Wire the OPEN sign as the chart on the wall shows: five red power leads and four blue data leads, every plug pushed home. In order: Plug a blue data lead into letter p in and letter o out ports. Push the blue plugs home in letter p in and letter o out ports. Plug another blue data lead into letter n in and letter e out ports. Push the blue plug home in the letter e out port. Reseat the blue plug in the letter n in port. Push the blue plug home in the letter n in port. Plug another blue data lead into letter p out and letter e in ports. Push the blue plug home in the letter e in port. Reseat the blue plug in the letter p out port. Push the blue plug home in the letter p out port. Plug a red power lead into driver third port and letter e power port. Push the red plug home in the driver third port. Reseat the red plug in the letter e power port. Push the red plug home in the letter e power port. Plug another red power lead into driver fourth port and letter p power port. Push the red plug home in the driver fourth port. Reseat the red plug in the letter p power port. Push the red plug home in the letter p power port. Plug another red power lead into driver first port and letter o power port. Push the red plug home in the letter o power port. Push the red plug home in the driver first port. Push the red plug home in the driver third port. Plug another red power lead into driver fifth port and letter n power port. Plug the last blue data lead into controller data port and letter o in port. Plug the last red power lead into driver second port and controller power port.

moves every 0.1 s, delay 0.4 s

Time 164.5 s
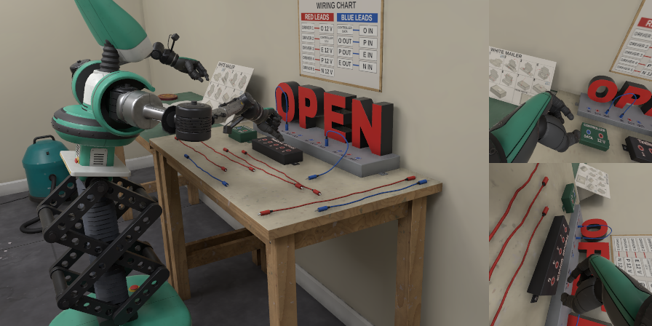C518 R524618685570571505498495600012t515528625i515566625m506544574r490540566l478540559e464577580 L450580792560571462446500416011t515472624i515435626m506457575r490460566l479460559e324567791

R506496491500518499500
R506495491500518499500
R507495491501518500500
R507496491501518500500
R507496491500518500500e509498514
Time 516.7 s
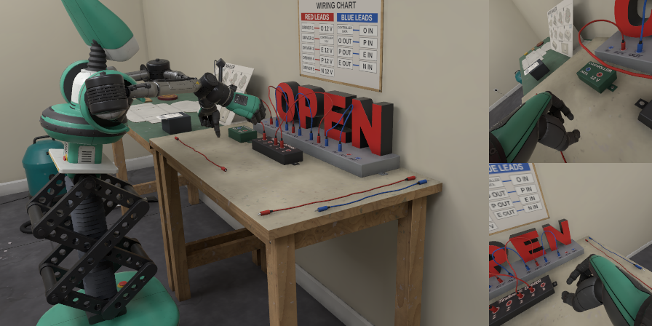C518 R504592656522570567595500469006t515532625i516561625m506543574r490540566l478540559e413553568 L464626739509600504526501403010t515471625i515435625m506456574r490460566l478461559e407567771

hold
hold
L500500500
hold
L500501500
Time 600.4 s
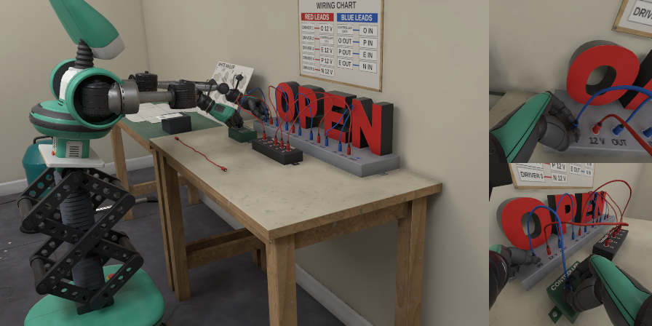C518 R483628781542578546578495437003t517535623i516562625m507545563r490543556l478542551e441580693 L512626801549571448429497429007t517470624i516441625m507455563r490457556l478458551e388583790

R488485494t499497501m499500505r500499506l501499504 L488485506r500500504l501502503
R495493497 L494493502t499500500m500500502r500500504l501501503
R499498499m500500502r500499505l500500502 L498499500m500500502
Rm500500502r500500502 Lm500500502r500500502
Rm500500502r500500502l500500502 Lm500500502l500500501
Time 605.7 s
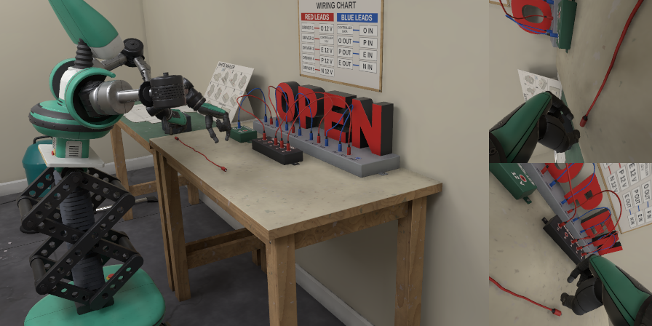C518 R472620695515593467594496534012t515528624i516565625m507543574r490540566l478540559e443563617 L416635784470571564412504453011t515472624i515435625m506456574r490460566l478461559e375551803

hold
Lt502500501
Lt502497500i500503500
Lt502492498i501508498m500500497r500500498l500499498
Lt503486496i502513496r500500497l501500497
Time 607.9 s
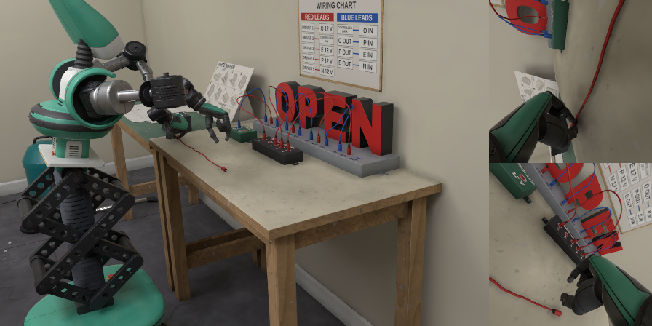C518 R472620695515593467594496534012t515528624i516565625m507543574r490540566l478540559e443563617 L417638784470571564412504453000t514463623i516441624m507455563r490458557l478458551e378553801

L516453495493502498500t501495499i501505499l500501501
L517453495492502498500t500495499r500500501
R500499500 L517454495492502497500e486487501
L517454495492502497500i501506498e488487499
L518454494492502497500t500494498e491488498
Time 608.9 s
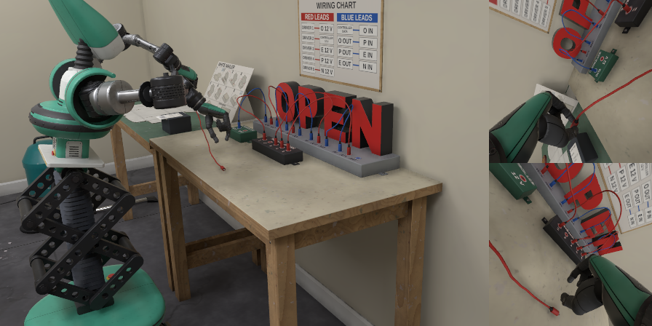C518 R472620695515593467594496534012t515528624i516565625m507543574r490540566l478540559e443563617 L434589777480587545409500459001t514464624i516442625m507455565r490458558l478459552e361534805

L515454494495502497500e504489488
L512461496496501498500e504491489
L509470497497500498500t501494498e504493490
L506477498498500498500
L503483499499500499500
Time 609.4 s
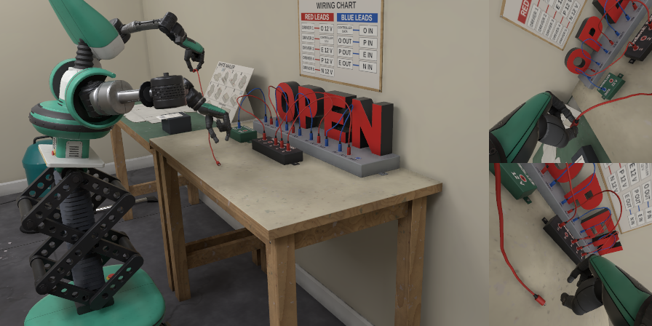C518 R472620695515593467594496534012t515528624i516565625m507543574r490540566l478540559e443563617 L444564773486593534407499463000t514464624i516442625m507455565r490458558l478459552e361529800

L501490500499500500500t501497499i500503499m500500499r500500499
L500495500t500502502i499498502m499501510r500502508l501502507
L500498500t500502502i499498502
Lt500501502i500500502
Lt500497501i500503501m500500502
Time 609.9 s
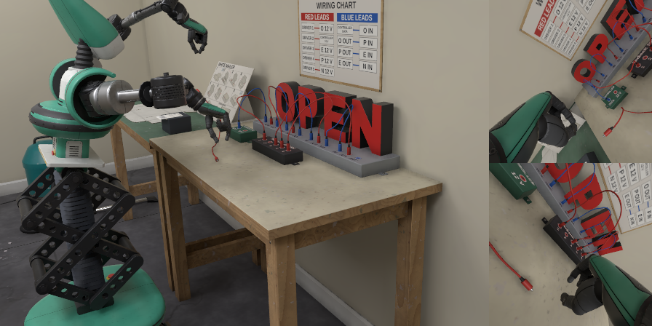C518 R472620695515593467594496534012t515528624i516565625m507543574r490540566l478540559e443563617 L448548771489595529407500464000t515459622i517446623m507455565r490458558l478459552e363525795

Lt500496500i500505500
Lt501495499i501506498
Lt501489496i502512495m500500497r500500498l500499498
Lt501492497i502508497r500500497l501500497
Lt501495499i501505499m500500497l501500497
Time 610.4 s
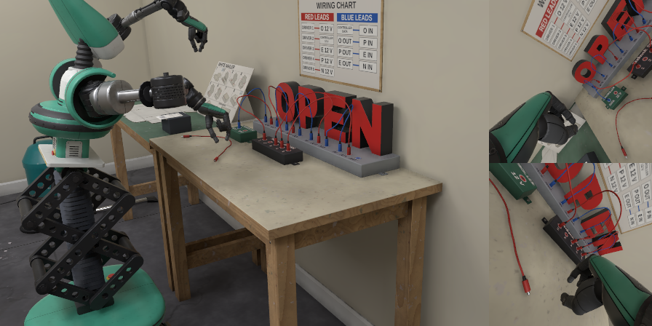C518 R472620695515593467594496534012t515528624i516565625m507543574r490540566l478540559e443563617 L448547771488595528407499464000t515460625i516445626m506456574r490460566l479461559e363525795

Lm500500497r500500497l501500498
L499499500m500500497l500499498
L499499501500500499500t500496498r500499498
L499499501t500496498i500504498r500499500l500499500
L499499501m500500501r500500501l500500501
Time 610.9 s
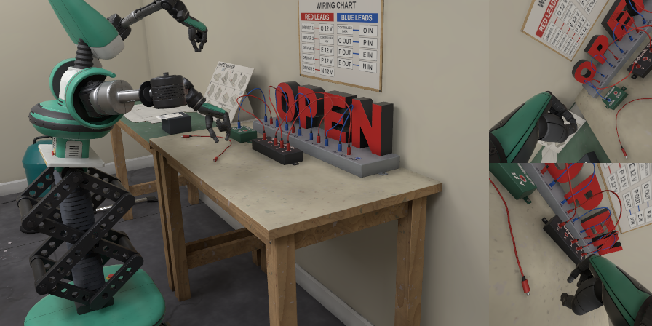C518 R472620695515593467594496534012t515528624i516565625m507543574r490540566l478540559e443563617 L448547771488595528407499464000t515458625i517447626m506456571r490460563l479461557e363525795

Lt501495498i501504498r500500501
Lt500497499i500499500m500500502r500500501l500501501
Lt500497499m500500503r500500502l500501502
Lm500500503r500501503
Lm500500503l501500502
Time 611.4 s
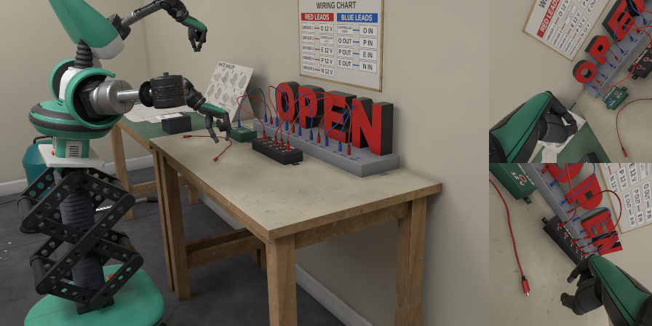C518 R472620695515593467594496534012t515528624i516565625m507543574r490540566l478540559e443563617 L448546772489595528407500464000t514460625i517450625m506456569r490459562l479460556e363525795

hold
hold
Ll500500501
hold
hold
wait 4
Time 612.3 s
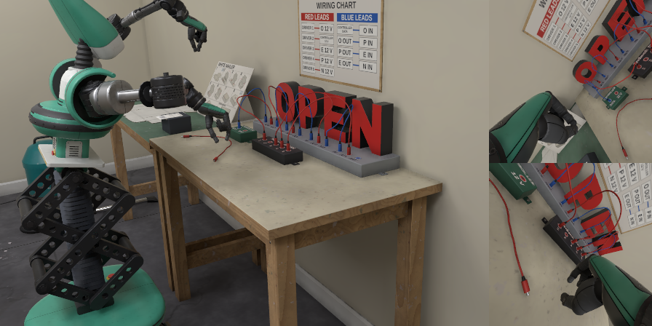C518 R472620695515593467594496534012t515528624i516565625m507543574r490540566l478540559e443563617 L448546772489595528407500464000t514461625i517450625m506457573r490460565l479461559e363525795

Lt500497499
hold
hold
hold
Li500498500
hold
hold
hold
hold
hold
hold
hold
hold
Li500498500
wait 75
L497508502499496499500
L494518504499492498500t500501499i500495501
L492528507499488498500t500508499i499487502r500500501
L490533510499484498500t500512499i498483501m500500501
L488535510499483497500t500511500i498483501e496507509
L488534510499483497500t500506500i499491498e495506508
L488534510499483497500e497506507
L488534510499483497500
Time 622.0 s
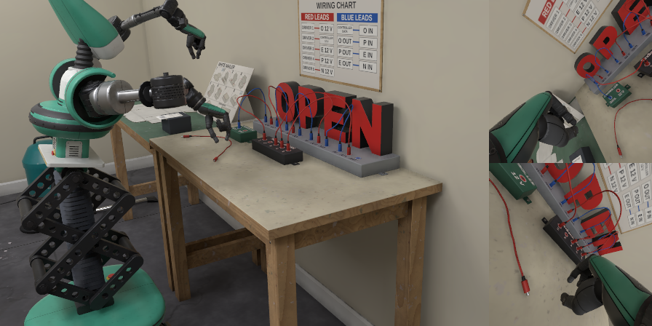C518 R472620695515593467594496534012t515528624i516565625m507543574r490540566l478540559e443563617 L446556774488596525413502451000t514465624i517445627m506457574r490460566l479461559e362527798

L488533510499483498500t500499500i499500500
L488534510499483498500
L488533510499483497500
L488534510499483497500e501510506
L488534510499484497500e501509505
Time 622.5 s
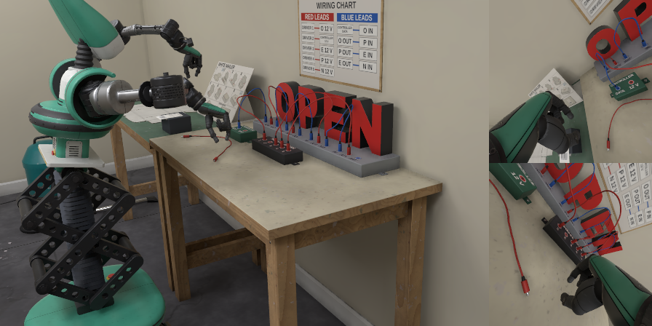C518 R472620695515593467594496534012t515528624i516565625m507543574r490540566l478540559e443562617 L439575779487597519433506426014t514474624i516433625m506456574r490460566l479461559e360531803

L488534510499484498500
L489534510498483498500
L489536509498483497500
L489538509499483497500
L489539509499483497500e506514503
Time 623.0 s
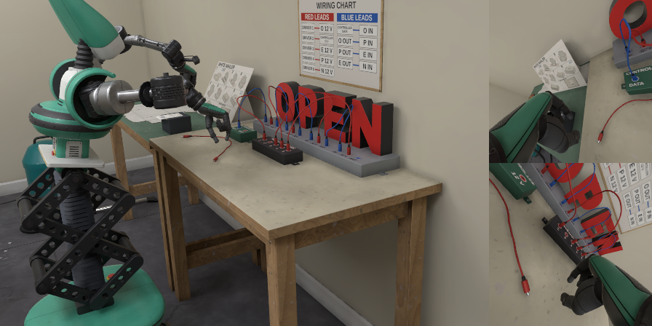C518 R472620695515593467594496534012t515528624i516565625m507543574r490540566l478540559e443563617 L433594785488598513460507409013t514472624i515433626m506456574r490460566l479461559e361537806

L490541508499483497500
L492542506499484497500
L494537504499488498500
L497527502500492499500
L499516501500495499500
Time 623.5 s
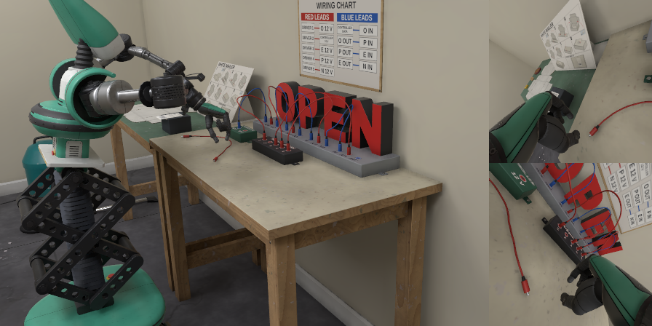C518 R472620695515593467594496534012t515528624i516565625m507543574r490540566l478540559e443563617 L427614790491599506492506401012t514472624i515433626m506457574r490460566l479461559e363545810

L499508500
L500502500500499500500
L500500500
hold
hold
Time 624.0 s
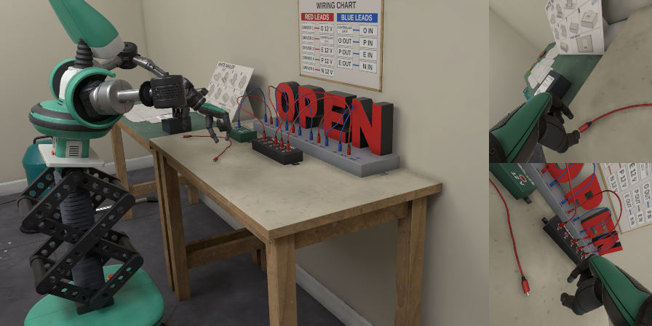C518 R472620695515593467594496534012t515528624i516565625m507543574r490540566l478540559e443562617 L425630791493600504509504401012t514472624i515433626m506457574r490460566l479461559e367554811

L501510500
L502519500499500500500e506507498
L501521500e506508498
L500516500e504507499
L500510500e503505499
L499505500e502503499
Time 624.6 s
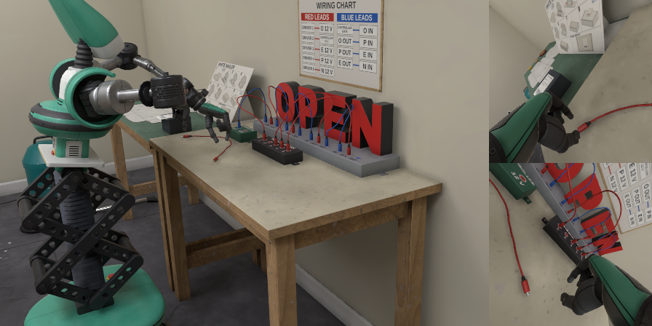C518 R472620695515593467594496534012t515528624i516565625m507543574r490540566l478540559e443562617 L426632791492600504510505401012t514472624i515433626m506457574r490460566l479461559e368555810

Lt501499501
hold
hold
hold
Lt501497500i500502500
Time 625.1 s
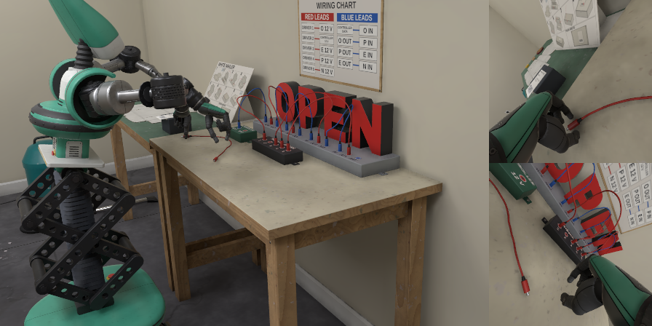C518 R472620695515593467594496534012t515528624i516565625m507543574r490540566l478540559e443563617 L426639791492600503510504401012t514472624i515433626m506457574r490460566l479461559e369558810

L500501501t500495500i500504500
Li500504500
Lt500494500i500505500
Lt501493499i501504500
Lt501493499i501505500
Lt501493499i501505500
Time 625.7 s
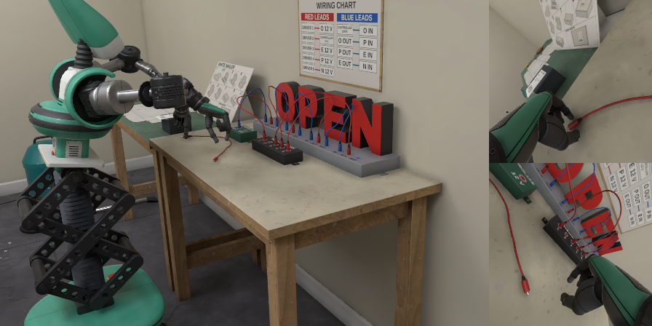C518 R472620695515593467594496534012t515528624i516565625m507543574r490540566l478540559e443562617 L426639791493600503510503401009t514470625i515435626m506457574r490460566l479461559e369558810

L499502500i500505500
Lt501497499i500504499
Lt501492497i501509496m500500497r500499498l500500498
Lt502486495i503515494r500500497l501500497
Lm500500497
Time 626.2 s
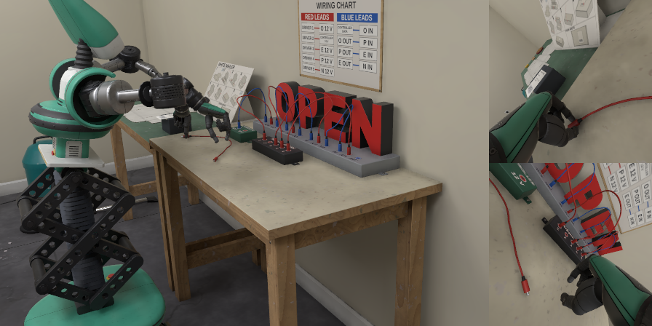C518 R472620695515593467594496534012t515528624i516565625m507543574r490540566l478540559e443562617 L426639791493600503510503401001t515464625i516440626m506457574r490460566l479461559e369558810

Li502513495m500500497r500500497l501499497
Li501514495m500500497r500500497
L500500501m500500497l500500498
L499496501m500500497r500500497l500500498
L499487500500501499500
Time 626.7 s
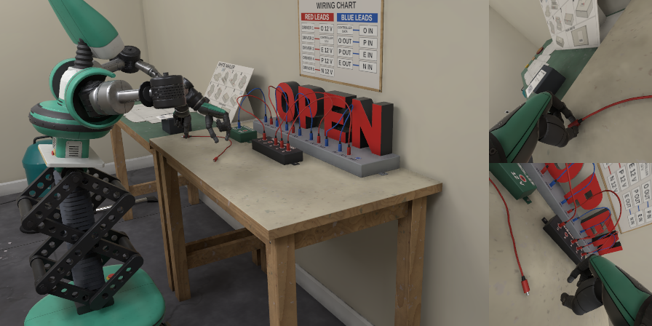C518 R472620695515593467594496534012t515528624i516565625m507543574r490540566l478540559e443562617 L426639791493600503510504401000t515464624i517442625m506456571r490460563l479461557e369558810

L499469499500505498500t502485495i502513495m500500497r500499497l500499498
L498455498499509497500e480477506
L498450497498512496500m500500497r500499498l500499498e474476507
L499451497497515495500e472480507
L501453497497517495500e471484507
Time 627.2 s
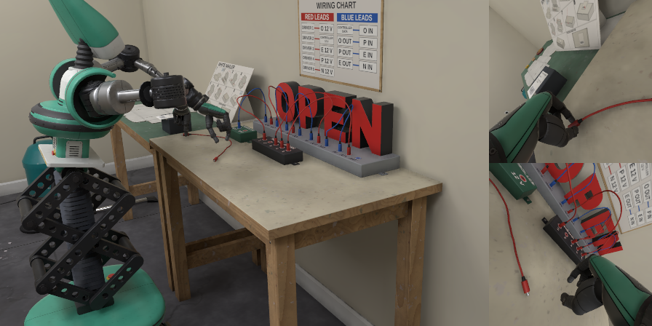C518 R472620695515593467594496534012t515528624i516565625m507543574r490540566l478540559e443563617 L426635791493600503508503400000t515464624i516443625m506456567r490460559l479460553e368557810

L502453496497517495500m500499498r499499499l500499499e471486506
L503454495497517494500e471489506
L504454495497517494500e474493505
L506453494497517493500e477493503
L508453493497516493500
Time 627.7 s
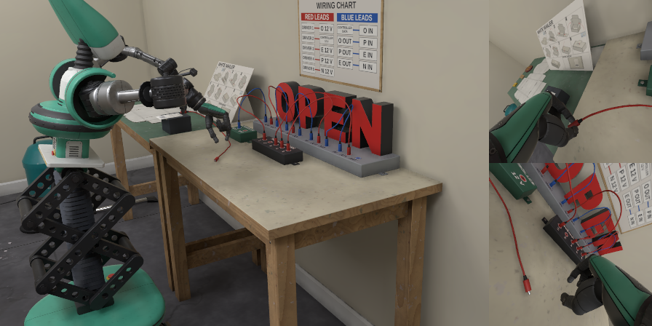C518 R472620695515593467594496534012t515528624i516565625m507543574r490540566l478540559e443563617 L426609790503600499482500402000t515463624i516443625m506456564r490459557l478459551e354546814

L509452492496515494500
L510453491496514494500
L511453490496513494500e495492497
L512453490497512495500e499489495
L513453490497511495500e503489494
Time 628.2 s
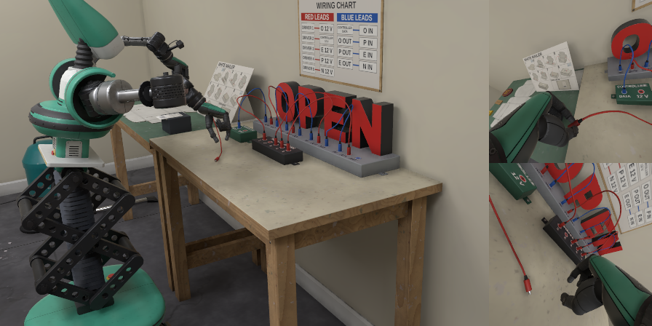C518 R472620695515593467594496534012t515528624i516565625m507543574r490540566l478540559e443562617 L429583786513599491452498412000t515463624i516443625m506455562r490458556l478458551e341541816

L513455490497510495500e506490493
L511463491497508496500e507491493
L509471493498505497500
L507478495498504498500
L504485497
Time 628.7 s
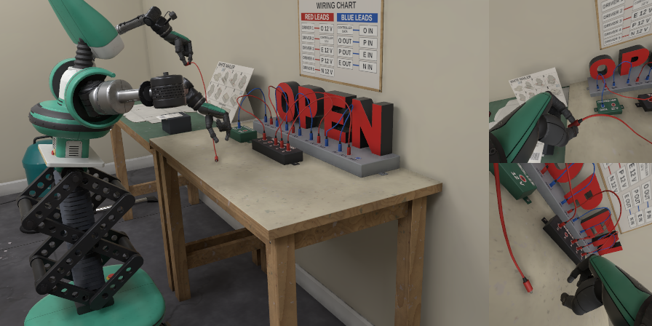C518 R472620695515593467594496534012t515528624i516565625m507543574r490540566l478540559e443562617 L436557780519596481433499426000t515463624i516443625m506455562r490458556l478458551e340537814

L502491498499501499500
L501495499
hold
hold
hold
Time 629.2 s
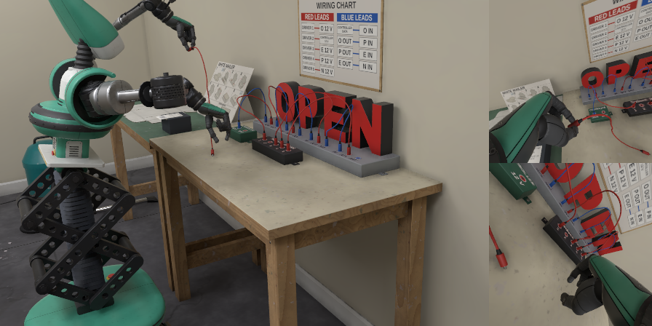C518 R472620695515593467594496534012t515528624i516565625m507543574r490540566l478540559e443563617 L440545777520595476427499432000t515463624i516443625m506455562r490458556l478458551e344533811

hold
hold
hold
hold
hold
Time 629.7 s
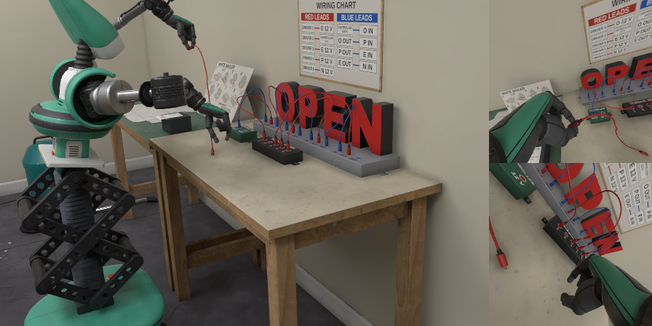C518 R472620695515593467594496534012t515528624i516565625m507543574r490540566l478540559e443563617 L440544777521595476427499432000t515463624i516443625m506455562r490458556l478458551e344533811

hold
R495502510500503500500
R491504521501505501500
R488506527501507501500
R487508528500508501500
R487509529500508501500e512499543
R487511529501508501500e509500542 L500499499
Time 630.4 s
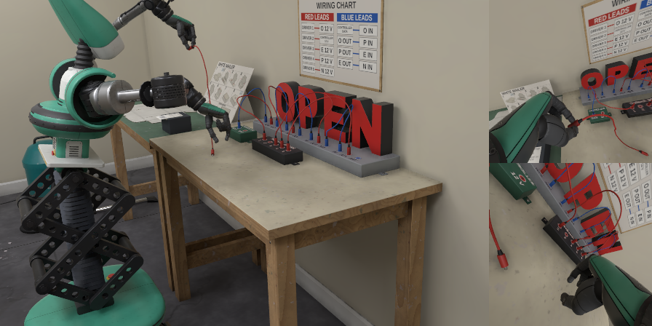C518 R471620696515593467595496532012t515528624i516565625m507543574r490540566l478540559e444562620 L440544776521595476427499432000t515463624i516443625m506455562r490458556l478458551e344533811

R487513527501508501500
R488516525501508501500
R490520522501508501500
R492523518501507501500
R495521511500505501500
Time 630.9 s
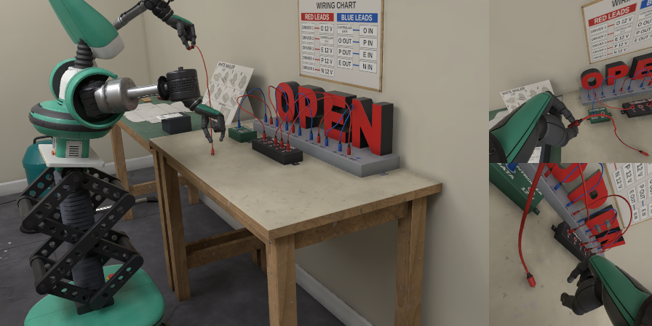C518 R465625712508594467598498518012t515528624i516565625m507543574r490540566l478540559e451562641 L440544777521595476427499432000t515463624i516443625m506455562r490458556l478458551e344532811

R498516504
R499509500
R499504500
R500502500
Re500497500
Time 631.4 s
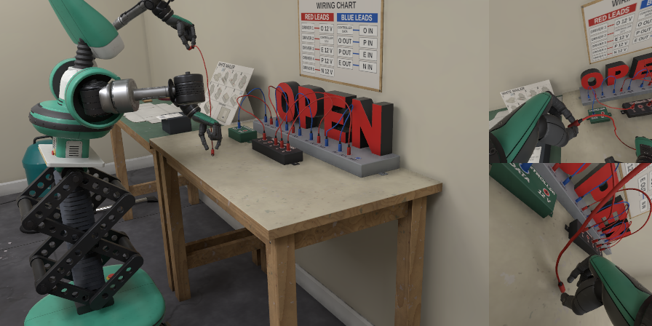C518 R460636722501594466600500504012t515528624i516565625m507543574r490540566l478540559e453569657 L440544777521595476427499432000t515463624i516443625m506455562r490458556l478458551e344532811

hold
hold
Lt501485495r500499500
hold
R500499500
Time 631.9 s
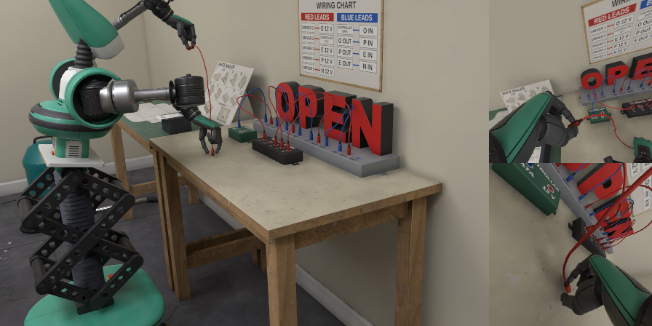C518 R460639723501594466600500504012t515528624i516565625m507543574r490540566l478540559e453570658 L440544776521595476427499432000t515463624i516443625m506455562r490458556l478458551e344532811

R500498500
hold
hold
hold
R501500499t500505500i500497500
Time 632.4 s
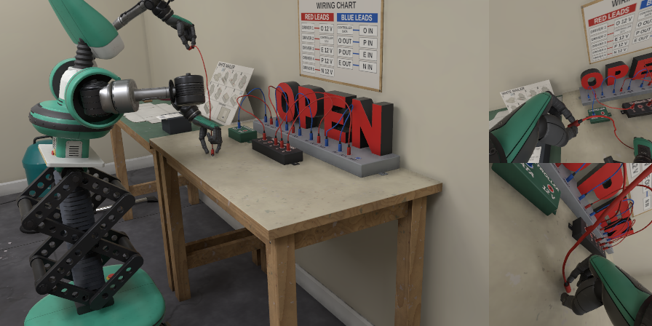C518 R460638723501594466600500504012t515528624i516565625m507543574r490540566l478540559e453569658 L440544776521595476427499432000t514463624i516442625m506455562r490457556l478458551e344532811

hold
Rt500505500i500497500
Rt500504500i500496500
Rt499504500
Rt499504500i500496500
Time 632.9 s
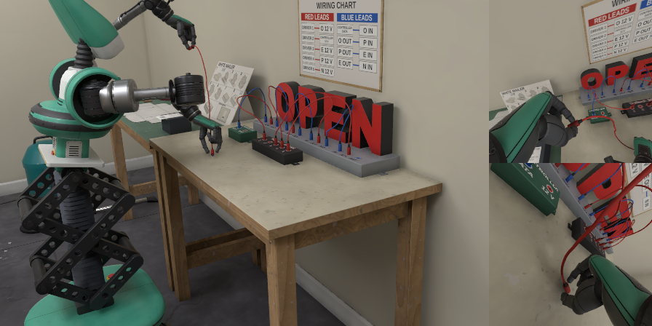C518 R460638722501594466600500504009t515530624i516564625m507543574r490540566l478540559e453569658 L440544776521595476427499432000t514463624i516442625m506455562r490457556l478458551e344532811

Rt499504500i500496500
Rt500502499i500498499
Rt501508497i501493497m500500498r500500498l501500499
Rt502513495i502488495m500500497r500500497l501500497
Rt502514495i502487495m500500497
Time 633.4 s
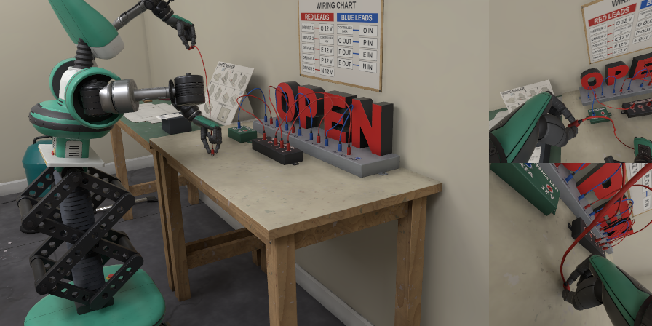C518 R460638722501594466600500504002t515535625i516560626m507543574r490540566l478540559e453569658 L440544776521595476427499432000t514463624i516442625m506455562r490457556l478458551e344532811

Rm500500497r500500497
Rt502512496i502488496m500500497r500500497l501501498
Rm500500497l501501498
Rt501509497i501491497
Rt500503499i500497499m500500501r500500501l500499501
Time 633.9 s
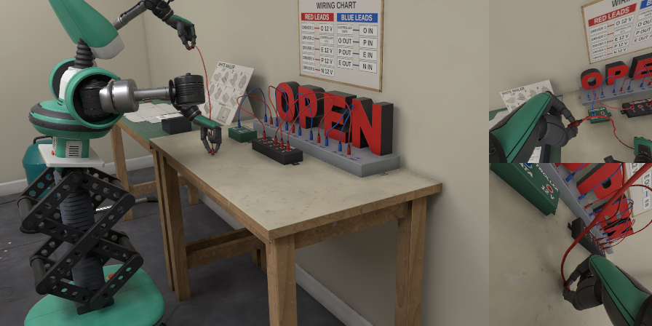C518 R460638722501594466600500504000t515537624i516559625m507544571r490540563l479540557e453569658 L440544776521595476427499432000t514463624i516442625m506455562r490457556l478458551e344532811

Rt500499500i500501500m500500502
Rt500499500i500501500
Rt500498500i500502500
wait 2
Rt500498500m500500501r500500501l500500501 Lt503486495
Rt500497500m500500502r500500502l500500502
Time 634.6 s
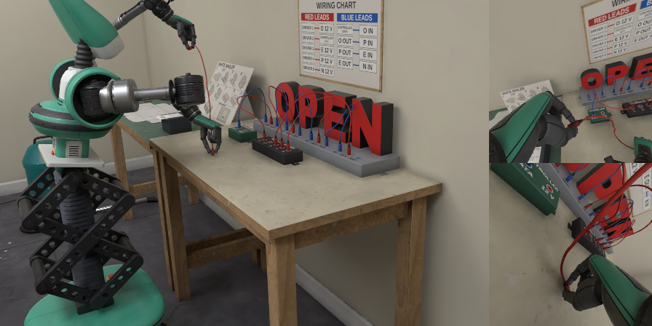C518 R460638722501594466600500504002t515535624i516560625m507544570r490540562l479539556e453569658 L440544776521595476427499432000t514463624i516442625m506455562r490457556l478458551e344532811

hold
Ri499501500m499500502r500500502l500500502
R500501501m499500502r500500502
hold
Rr500500501l501500501
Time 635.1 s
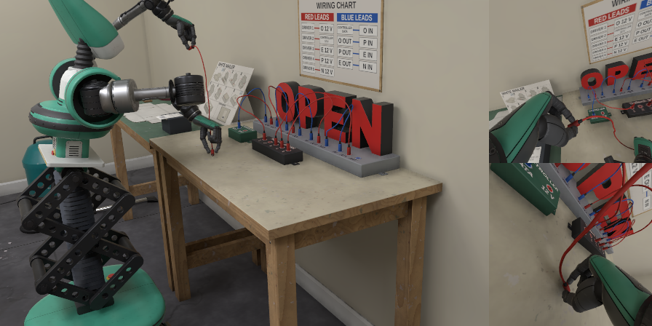C518 R460638722501594466600500504005t515533624i516561625m507544571r490540563l479539557e453569658 L440544776521595476427499432000t514463624i516442625m506455562r490457556l478458551e344532811

R500500500m500500501
hold
hold
R499500500t500504500i500496500
hold
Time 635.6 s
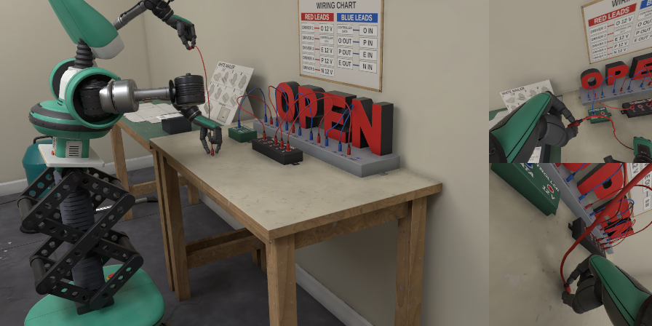C518 R460639723501594466600500504007t515531624i515563625m506544573r490540566l479539559e453570658 L440544776521595476427499432000t514463624i516442625m506455562r490457556l478458551e344532811

hold
Rt500504500i500496500
R500500500t501502499i501497499
Rt501507497i501492497m500500498r500500498l500500498
Rt501513495i502487495m500500497r500500497
Rl500500497
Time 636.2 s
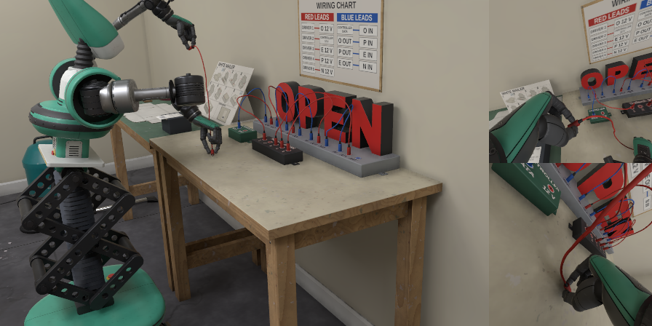C518 R460639723501594466600500504003t515534624i516560625m506544574r490540566l479539559e453570658 L440544776521595476427499432000t514463624i516442625m506455562r490457556l478458551e344532811

Rm500500497r500500497
Rm500500497r500500497l501501498
Rm500500497l501501498
Rt502512496m500500497r500500497l500501498
hold
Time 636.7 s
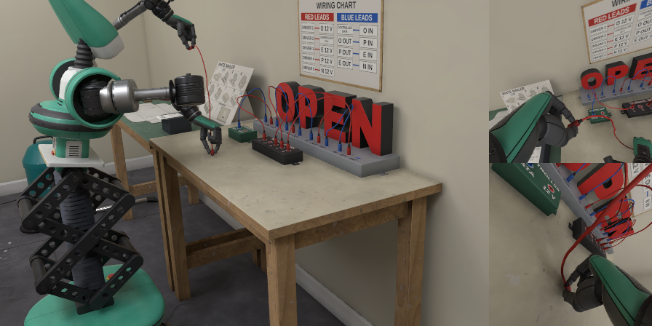C518 R460639723501594466600500504000t515535623i516558625m506544572r490540563l479539557e453570658 L440544776521595476427499432000t514463624i516442625m506455562r490457556l478458551e344532811

Rm500500497r500501497l500500498
hold
Rm500500497r500501498l500501498
hold
R500499499m500500497r499501499 L499503501
R500497498 L497510503500501500500
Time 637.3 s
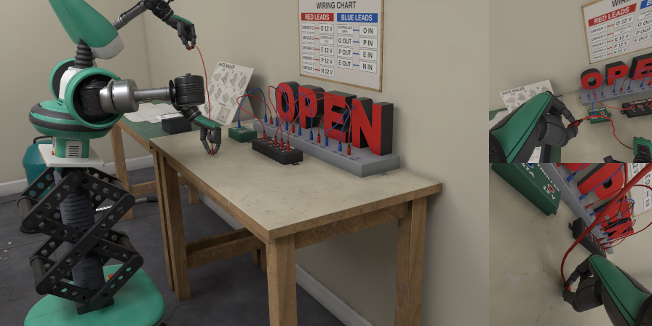C518 R460639723501594466600500504000t515535623i516558625m506544567r490541558l479541553e453570658 L440544776521595476427499432000t514463624i516442625m506455562r490457556l478458551e344532811

R501492496 L495520507
R502486494t501512496m500501500r500502499l500500499 L493533510499502499500
R504482492500499500500 L492543511499503499500
R506480490500498500500 L492547510499503499500e480522513
R507477489499498500500 L493548507498503499500
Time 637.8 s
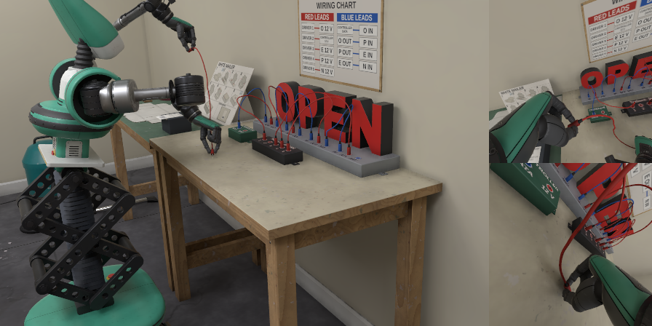C518 R460638722501594467600500504000t515535623i516558625m506544563r490542557l478542552e453570658 L439547777521595476426499433000t514463624i516442625m506455562r490457556l478458551e343534812

R507474488499497500500e498485484 L494548503498502499500
R508471488499496500500 L495549500498502499500
R510469487498495500500 L497549497498503499500
R511466486498495500500 L499548494
R511462486498494500500 L500548491498502499500e499513503
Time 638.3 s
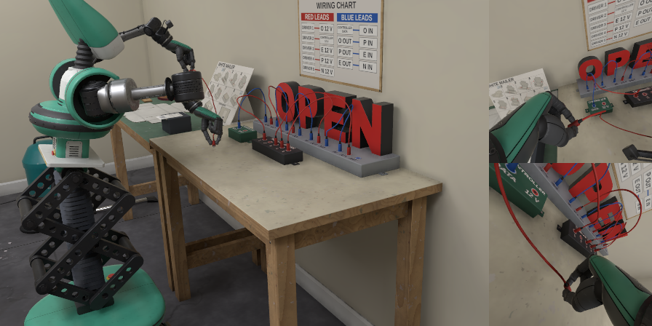C518 R463627717502594466600500507001t515536623i516558625m506545563r490543556l478542551e453565650 L436571782521594472423499436000t514463624i516442625m506455562r490457556l478458551e334545819

R512459486498494500500 L501547488498502498500e502510502
R512456487498493500500 L502545486498502499500
R511454488497492500500 L503543485498502499500
R511454490497492499500e492485487 L504540484498502499500
R511453492498492499500e491483489 L506536483
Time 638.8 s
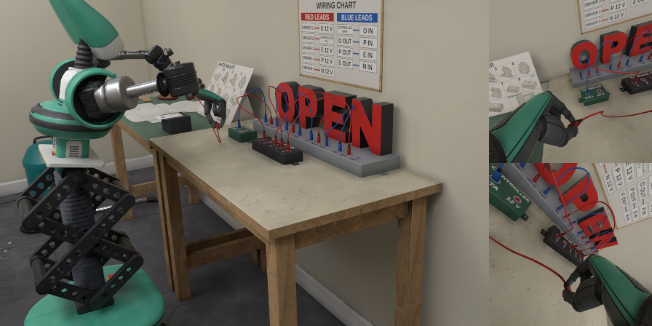C518 R469606709507593464598500519001t515536623i516558625m506545563r490543556l478542551e449556637 L436601779522592468420498440000t514463624i516442625m506455562r490457556l478458551e331557823

R509452494498492500500 L506532483499501498500
R508452496497492500500 L506530484
R507451498497492499500 L506526485499501499500e517508498
R505451500497492499500 L505524486e517508497
R504451501497493499500 L505521487499500499500e517509496
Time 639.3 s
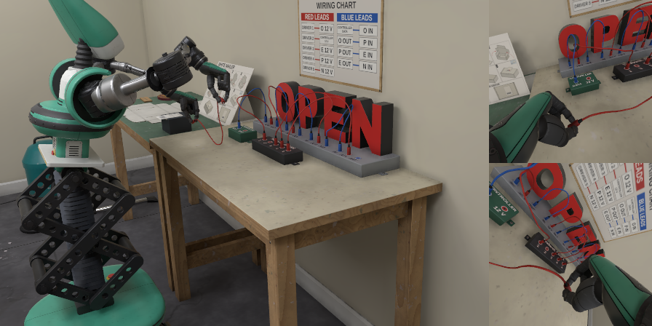C518 R475583704513592462595500532001t515536623i516558625m506545563r490543556l478542551e445549630 L438620771522591465418498442000t514463624i516442625m506455562r490457556l478458551e338562823

R503454503498494499500 L505518489
R502462504498494499500 L504513491
R501471504499495499500 L503508494
R500480503499497499500 L502505497
R499487502e496491503 L501503498
